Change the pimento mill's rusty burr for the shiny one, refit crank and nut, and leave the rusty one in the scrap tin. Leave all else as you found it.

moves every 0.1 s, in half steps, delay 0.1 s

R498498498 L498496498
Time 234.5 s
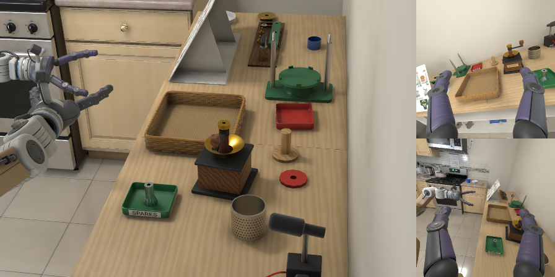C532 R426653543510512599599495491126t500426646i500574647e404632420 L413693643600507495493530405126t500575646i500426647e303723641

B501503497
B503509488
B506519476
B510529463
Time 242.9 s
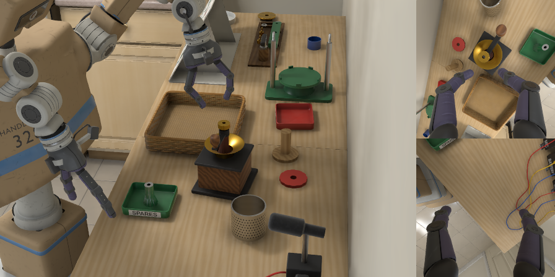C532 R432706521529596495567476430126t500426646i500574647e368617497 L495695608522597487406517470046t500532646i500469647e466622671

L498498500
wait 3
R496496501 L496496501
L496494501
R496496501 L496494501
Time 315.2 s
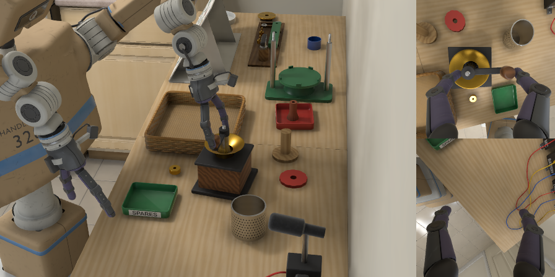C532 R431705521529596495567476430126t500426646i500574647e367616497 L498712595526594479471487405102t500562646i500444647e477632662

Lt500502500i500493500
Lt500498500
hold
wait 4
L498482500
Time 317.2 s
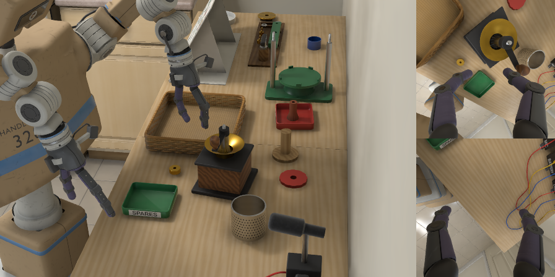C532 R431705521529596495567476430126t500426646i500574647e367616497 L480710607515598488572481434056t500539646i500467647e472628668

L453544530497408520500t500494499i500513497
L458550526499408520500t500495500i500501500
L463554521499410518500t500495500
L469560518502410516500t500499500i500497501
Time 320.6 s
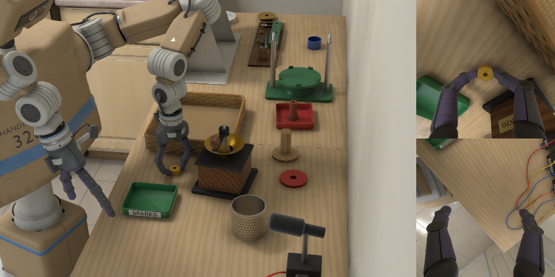C532 R431705521529596495567476430126t500426646i500574647e367616497 L468751615500600500584500555023t500520645i500480646e487652656

L498494502
L498482502
L498466500
L496446499
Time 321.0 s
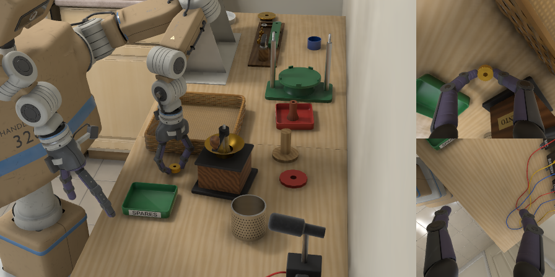C532 R431705521529596495567476430126t500426646i500574647e367616497 L468748615500600500584500555023t500520645i500480646e486650657

L498432500500496500500
L502418498500472500500
L508414497500446500500
L519414493500426502500e472454524
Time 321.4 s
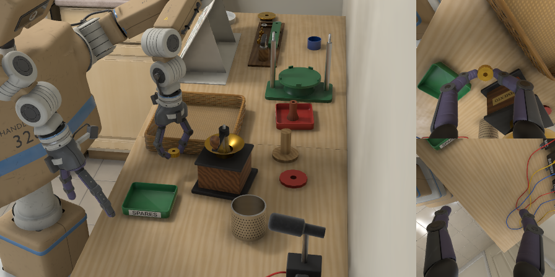C532 R431705521529596495567476430126t500426646i500574647e367616497 L469733615500600500572500569023t500520645i500480646e482641663

L530422488500418502500e476462515
L543426484500414500500e479468503
L547432480502414500500e479466493
L551436479502412500500e478464485
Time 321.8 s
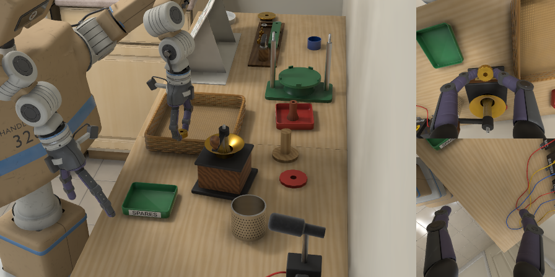C532 R431705521529596495567476430126t500426646i500574647e367616497 L477718612500600500521500598023t500520645i500480646e477633665

L551438481500414500500e479466479
L553436481500412500500e473464474
L553436481500414498500e476468466
L551436479500414498500e474468456
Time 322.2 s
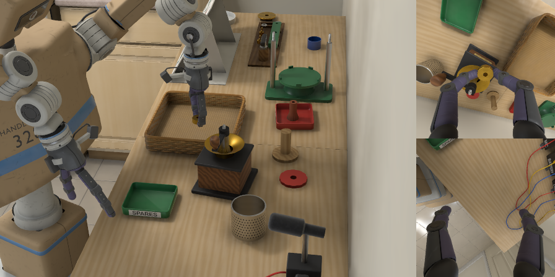C532 R431705521529596495567476430126t500426646i500574647e367617497 L488706608499600500460500592023t500520645i500480646e472626660

L551438481500416498500e477472450
L549454483500424500500e485486449
L543474484500438500500e497498453
L530504488500448498500e509510467
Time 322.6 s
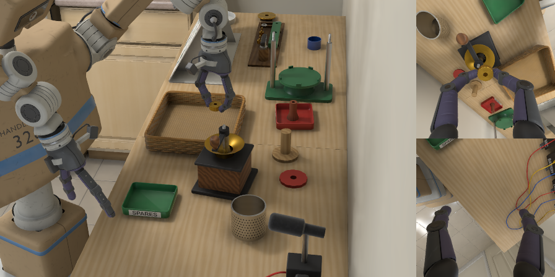C532 R431705521529596495567476430126t500426646i500574647e367616497 L498697604499600500419499558023t500520645i500480646e469623651

L515526494500462498500e518518486
L504534499500478498500e519522497
L500526500e514516500
L498518502
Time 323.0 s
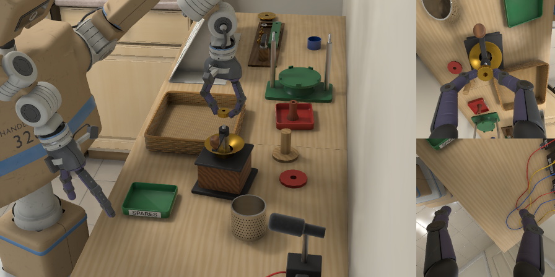C532 R431705521529596495567476430126t500426646i500574647e367617497 L501703603500600500409500542023t500520645i500480646e472626650

L498510502
L496506501500500500500
L496502501
hold
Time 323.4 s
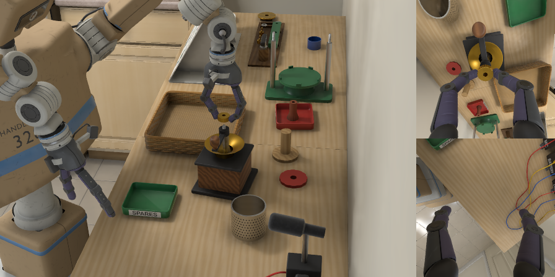C532 R431705521529596495567476430126t500426646i500574647e367616497 L501705603500600500409500542023t500520645i500480646e473627651

L498498500
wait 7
L496502501
L496508501
L496508501
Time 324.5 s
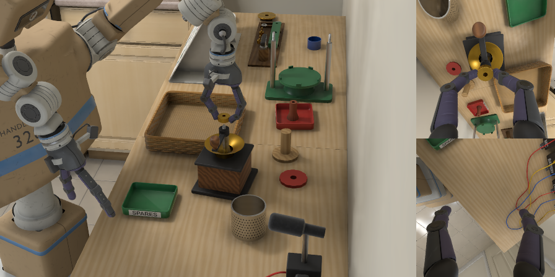C532 R431705521529596495567476430126t500426646i500574647e367616497 L501705603500600500409500542023t500520645i500480646e473627651

L498506502
L498510502
L498512502
L496508501
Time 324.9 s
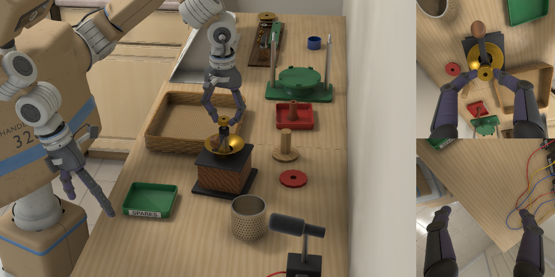C532 R431705521529596495567476430126t500426646i500574647e367616497 L501708603500600500409500542023t500520645i500480646e474629651

hold
hold
hold
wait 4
L498498502500544500500
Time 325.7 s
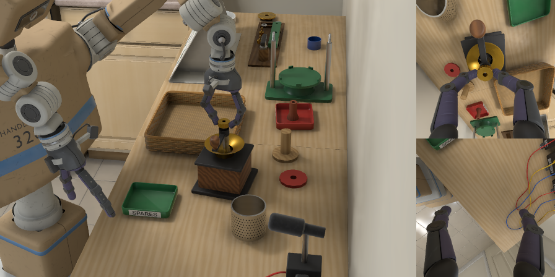C532 R431705521529596495567476430126t500426646i500574647e367616497 L501709603500600500409500542023t500519645i500480646e474629651

L498498502500590500500t500483493i500525490
L496498501500612500500
L496498501500612500500
L498498502500612500500e499498494
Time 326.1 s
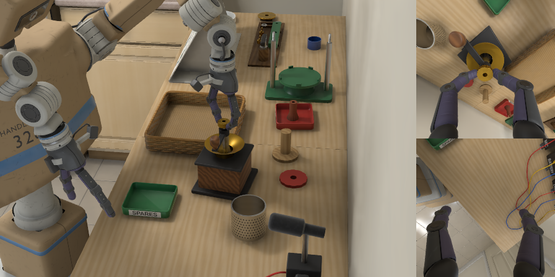C532 R431705521529596495567476430126t500426646i500574647e367616497 L501709603500600500457500590023t500519645i500479646e473627651

L496498501500614498500
L496498501500614498500e503504496
L496498501500614500500
L498498502500612500500e503504494
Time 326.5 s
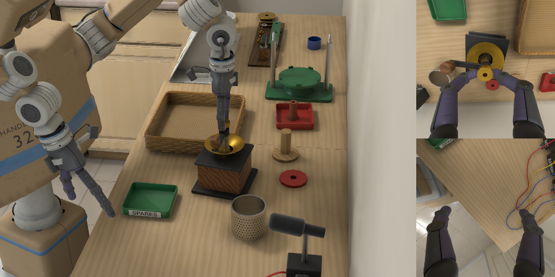C532 R431705521529596495567476430126t500426646i500574647e367616497 L501709603500600500535500594023t500519645i500480646e473627651

L496498501500614500500
L496500501500612500500e507508495
L496498501500614498500
L497498504500614498500e505506495
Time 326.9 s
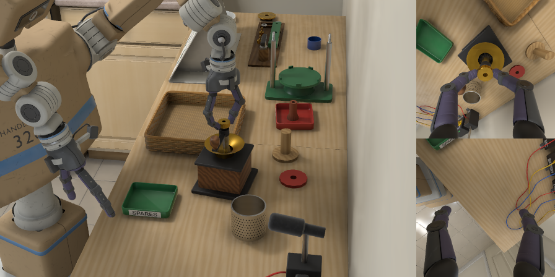C532 R431705521529596495567476430126t500426646i500574647e367616497 L501709603500600499592500540023t500519645i500480646e473627651

L495498503500614498500
L497498504500612500500e505506493
L497498504500616500500
L497500504500612500500e503504492
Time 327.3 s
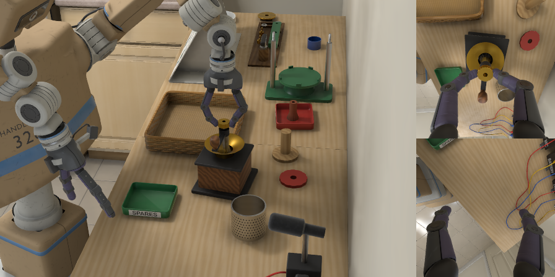C532 R431705521529596495567476430126t500426646i500574647e367616497 L501709603500600499593500463023t500519645i500480646e473627651

L497498504500614498500t500484494i500524491
L497498504500612498500e505504495
L498498502500614498500
L498500502500616500500t500484494i500522491e505506495
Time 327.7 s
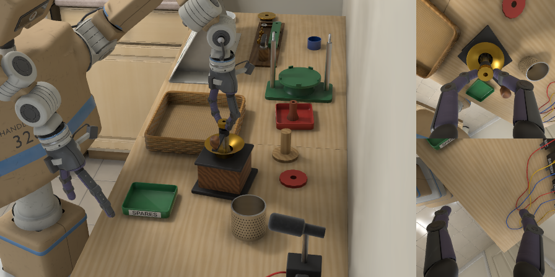C532 R431705521529596495567476430126t500426646i500574647e367616497 L501709603500600500547500412023t500520646i500480646e473627651

L498498502500616500500t500485494i500520492
L498500502500612500500t500486495i500519493e503506496
L498498502500614498500t500487495i500518493
L498498502500614500500e503504496
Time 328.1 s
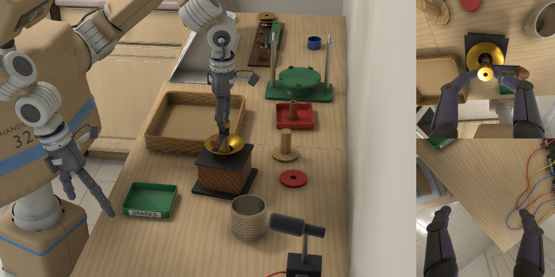C532 R431705521529596495567476430126t500426646i500574647e367616497 L501709603500600500470500405023t500520646i500480646e473627651

L498498502500616500500
L498500502500612500500
L498500502498606500500t500490497i500514496
L498498502498572500500t500497499i500505499
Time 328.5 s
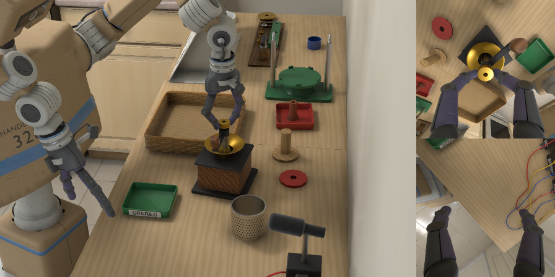C532 R431705521529596495567476430126t500426646i500574647e367616497 L501709603500600500407500464024t500520646i500480646e471626650

L498498502500526500500t500501500i500499500
L498500500500464500500t500503500i500497500
L498500500500414500500t500505500i500495500
L498498502500388500500t500508500i500493500
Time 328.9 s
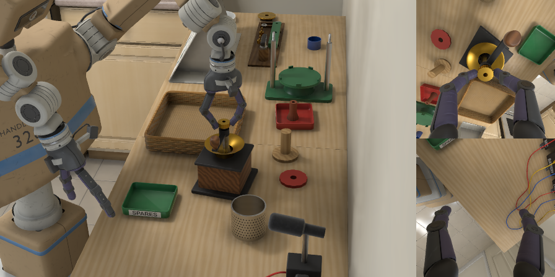C532 R431705521529596495567476430126t500426646i500574647e367616497 L501709603500600500413500451030t500523646i500477646e472626651

L498496502500380500500
L496496501500382500500t500503500
L498498502500382500500i500499500
L496498501500382500500e505506495
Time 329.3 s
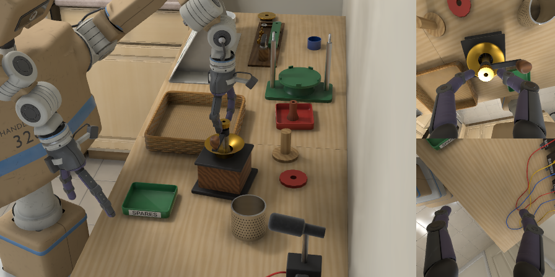C532 R431705521529596495567476430126t500426646i500574647e367616497 L501709603500600500478500402041t500529646i500471646e475630652

L498498500500382500500
L496496499500384500500e497498493
L498496500500382500500
L496496501500384500500e499498494
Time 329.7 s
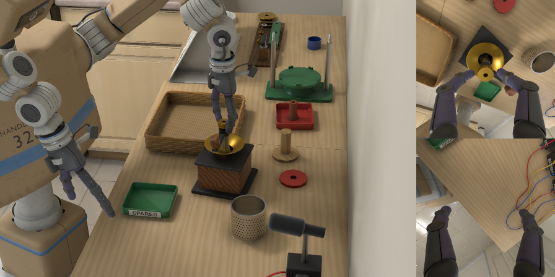C532 R431705521529596495567476430126t500426646i500574647e367616497 L501709603500600500548500412041t500529646i500472646e475630652

L498498502500382500500
L498498502500384500500e499496494
L498498502500382502500
L496496501500380502500e497496493
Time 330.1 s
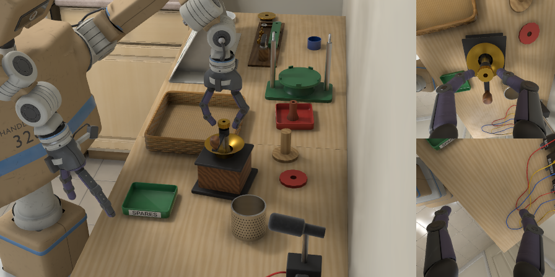C532 R431705521529596495567476430126t500426646i500574647e367616497 L501709603501600500597499475041t500529646i500472646e475630652

L496498501500380500500
L498498502500382500500e499500494
L498498500500382500500
L498496500500380500500e499500492
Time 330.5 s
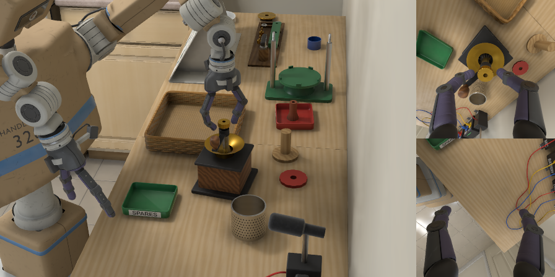C532 R431705521529596495567476430126t500426646i500574647e367616497 L501709603500600500577500564041t500529646i500472646e475630652

L496498501500382500500e499498494
L496496501500382500500e497496493
L498498502500382500500e501502494
L498496500500384500500e501502494
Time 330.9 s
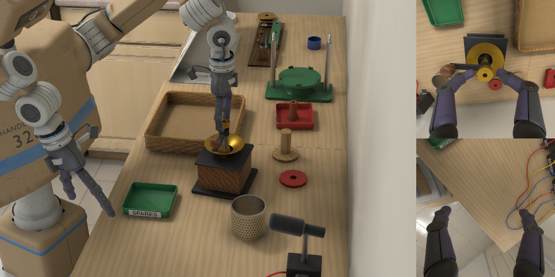C532 R431705521529596495567476430126t500426646i500574647e367616497 L501709603500600500504500600041t500529646i500472646e475630651

L498498500500384500500t500495500i500504500e501502496
L498498500500382500500e499500496
L498498502500390500500i500504500
L496496501498430500500t500495500i500504500e500500498
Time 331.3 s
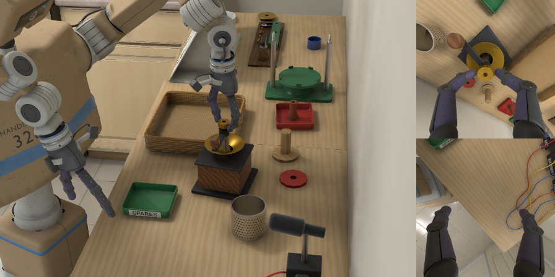C532 R431705521529596495567476430126t500426646i500574647e367616497 L501709603500600501437500578034t500525646i500474646e475630651

L496496501498472500500i500504500
Li500504500
L498498500500500500500t500495498i500508498
Lt500483493i500525490
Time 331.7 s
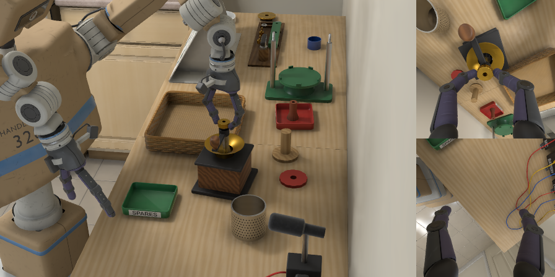C532 R431705521529596495567476430126t500426646i500574647e367616497 L501709603500600500422500562027t500521646i500478647e475629651

Lt500474487i500537480
L498496502500508500500t500476489i500534483
L496496501500546500500i500533484
L496496501500588500500t500477490i500532485
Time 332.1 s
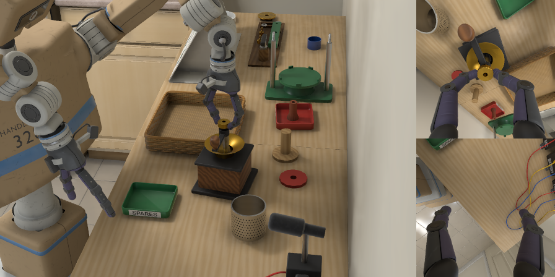C532 R431705521529596495567476430126t500426646i500574647e367616497 L501709603500600500430500571023t500519645i500480645e475629651

L498496502500610500500
L498496502500616500500t500479491i500531485
L496496499500618498500
L496496501500618498500t500480492i500530486e499498496
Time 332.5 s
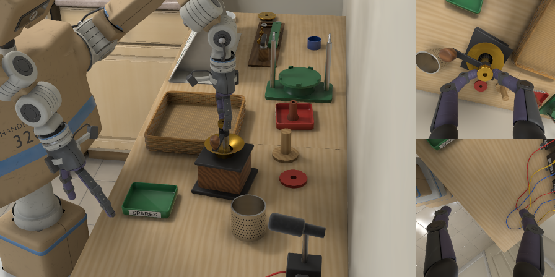C532 R431705521529596495567476430126t500426646i500574647e367616497 L501709603500600500502500600023t500519645i500480646e473627651

L496496501500618500500i500529487
L496496501500616500500t500481492e503504494
L496496501500618500500i500528487
L496496501500616500500t500482492i500527488e505506497
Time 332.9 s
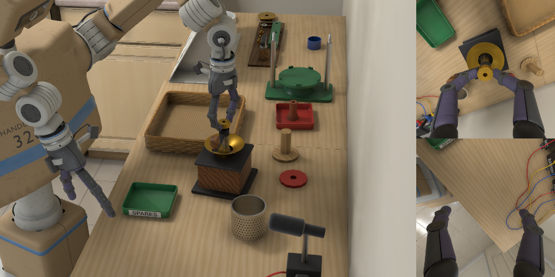C532 R431705521529596495567476430126t500426646i500574647e367616497 L501709603500600500575500566023t500519645i500480646e473627651

L496496501500616500500t500482493i500526489
L496498501500620500500e505506497
L496496501500618498500t500483493
L495496503500618498500e503504496
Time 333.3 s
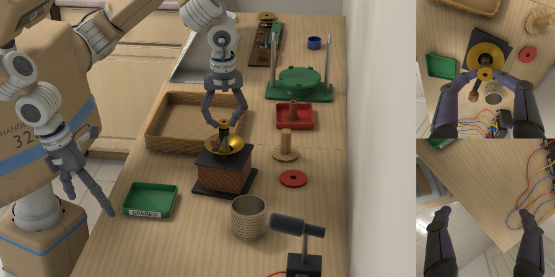C532 R431705521529596495567476430126t500426646i500574647e367616497 L501709603500600500599500490023t500520645i500480646e473627651

L495496503500616500500i500524490
L497498504500616500500t500483493e503504494
L497496504500616500500i500523491
L497496504500616498500e503504494
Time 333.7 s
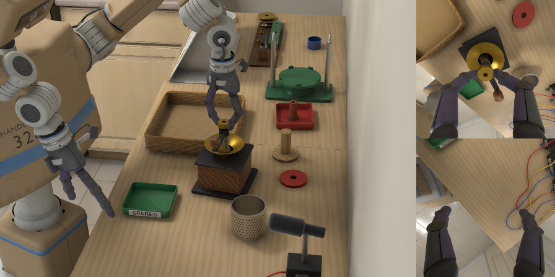C532 R431705521529596495567476430126t500426646i500574647e367616497 L501709603500600500561500421023t500520645i500480646e473627651

L497498504500618498500t500484494
L497498504500618500500e505504495
L498496502500618500500i500522491
L498498502500616500500e503504494
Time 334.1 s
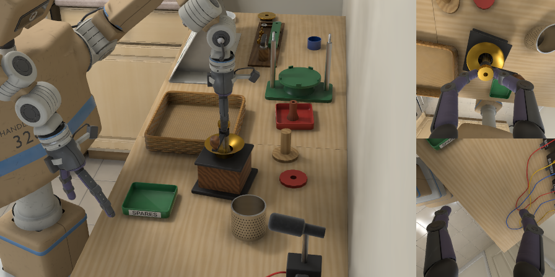C532 R431705521529596495567476430126t500426646i500574647e367616497 L501709603500600500483500402024t500520646i500480646e473627651

L498498502500616500500t500485494i500520492
L498498502500616500500e503504494
L498496502500616498500t500486495i500519493
L498498502500610500500t500489496i500515495
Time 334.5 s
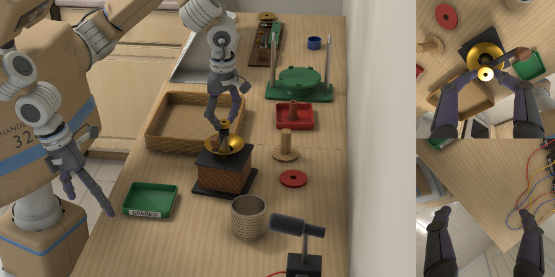C532 R431705521529596495567476430126t500426646i500574647e367616497 L501709603500600500416500446024t500520646i500480646e473627651

L498498502500576500500t500496499i500505499
L498496502500528500500t500501500i500499500
L498496502500464500500t500503500i500497500
L498498502500412500500t500505500i500496500
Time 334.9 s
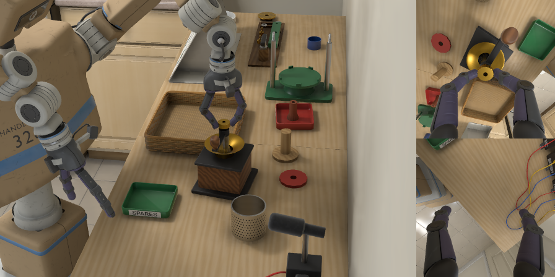C532 R431705521529596495567476430126t500426646i500574647e367616497 L501709603500600500406500466028t500522646i500478646e472626650

L498498500498388500500t500507500i500493500
L498498500500382500500t500506500i500494500
L498498502500380500500i500496500
L496498501500382500500t500501500i500499500e507510497
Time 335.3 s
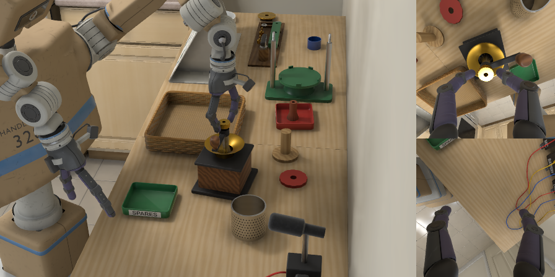C532 R431705521529596495567476430126t500426646i500574647e367616497 L501709603500600500460500408041t500529646i500472646e475630651

L496498501500384500500
L496496499500384500500e503502494
L498496500500382500500e499498494
L498498502500380500500
